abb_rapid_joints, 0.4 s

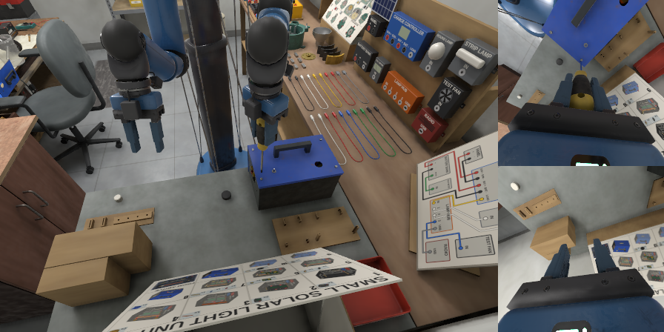R joints 35 -1 131 0 -108 0, 393 -435 316, 31 -21 -93, 58 82 0, 46. L joints -42 46 60 0 -106 -41, 527 -190 317, 0 0 -100, 99 12 0, 33. Torso joints 845. Base. Camera 871 -472 726, -53 37 -76, 58 82 -1
T_ROB_R: MoveAbsJ [35.1,-0.5,130.8,0.1,-108.5,0.1], vmax, fine, tool0;
T_ROB_R: g_MoveTo 46.5;
T_ROB_L: MoveAbsJ [-42.3,46.5,59.9,-0.2,-106.3,-40.6], vmax, fine, tool0;
T_ROB_L: g_MoveTo 32.8;
Set_torso [845.0];
Set_base [0.0,0.0,0.0];

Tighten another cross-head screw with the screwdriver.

T_ROB_L: MoveAbsJ [-42.2,46.1,60.3,-0.2,-106.5,-2.1], vmax, fine, tool0;
T_ROB_L: g_MoveTo 23.3;
Set_base [0.2,-0.1,0.0];
